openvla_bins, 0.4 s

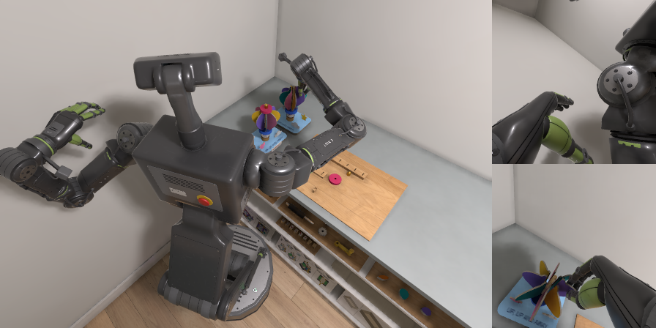R 251 -318 1104, -6 53 84, 71 -57 41, 0, tips 15 38 125, 24 53 125, 6 54 125, -10 40 63, -21 39 57. L -460 -109 750, 12 -11 99, -38 91 15, 96, tips 15 12 123, 21 -106 124, 4 -106 125, -13 -107 122, -28 -104 102. Base. Camera 879, -4 -61 -79

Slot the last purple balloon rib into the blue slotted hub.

128 128 129 128 128 128 1 128 128 128 128 128 128 128 128 128 128 128 128 128 128 128 128 128 128 128 128 128 255 128 128 128 128 128 128 128 128 128 128 128 128 128 128 128 128 128 128
